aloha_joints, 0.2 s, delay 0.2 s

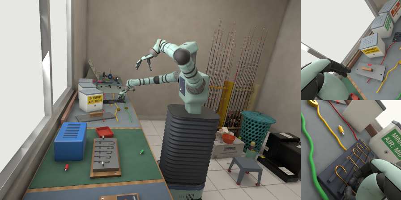R joints 51 60 -45 75 92 -53 4, 612 -328 10, 0 0 -100, 88 47 0, 0, tips 15 32 91, 15 47 92, 5 36 62. L joints 132 71 -80 116 128 -104 107, 443 126 405, 0 0 -100, -100 0 0, 81, tips 13 10 103, 18 -89 104, 3 -90 105. Torso joints 219. Base. Camera 511 1429 569, -10 -95 -29, -99 7 12
[2.307, 1.241, -1.395, 2.021, 2.242, -1.823, 1.870, 1.00, 0.013, 0.010, 0.103, 0.018, -0.089, 0.104, 0.003, -0.090, 0.105, 0.889, 1.044, -0.788, 1.312, 1.609, -0.931, 0.073, 0.00, 0.015, 0.032, 0.091, 0.015, 0.047, 0.092, 0.005, 0.036, 0.062, 0.219, 0.000, 0.000, 0.000]

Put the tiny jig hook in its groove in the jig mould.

[2.307, 1.241, -1.395, 2.021, 2.243, -1.823, 1.870, 1.00, 0.013, 0.010, 0.103, 0.018, -0.089, 0.104, 0.003, -0.090, 0.105, 0.893, 1.051, -0.786, 1.318, 1.615, -0.939, 0.078, 0.01, 0.014, 0.034, 0.089, 0.016, 0.043, 0.090, 0.005, 0.036, 0.062, 0.219, 0.000, 0.000, 0.000]
